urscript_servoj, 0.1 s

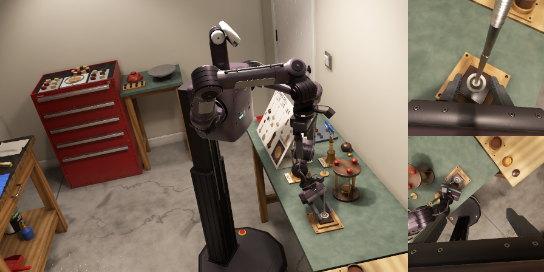R joints 154 31 -138 99 -77 49 141, 475 -229 452, 0 0 -100, 0 -100 0, 110. L joints 76 3 -120 83 -27 -40 -52, 510 -116 46, 57 -30 -77, -47 -88 0, 52. Torso joints 827. Base. Camera 831 -1342 1222, -49 71 -51, 86 48 -16
servoj([2.6827, 0.5347, -2.4163, 1.7255, -1.3415, 0.8576, 2.4530]) # right
rq_move(0) # right
servoj([1.3256, 0.0600, -2.0977, 1.4446, -0.4695, -0.6907, -0.8989]) # left
rq_move(136) # left
set_torso([0.827])
set_base([0.000, 0.000, 0.0000])

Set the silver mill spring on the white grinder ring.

servoj([2.6833, 0.5349, -2.4153, 1.7270, -1.3417, 0.8574, 2.4546]) # right
servoj([1.3529, 0.1058, -2.0618, 1.5460, -0.5336, -0.7307, -0.8608]) # left
set_base([0.000, 0.000, 0.0001])
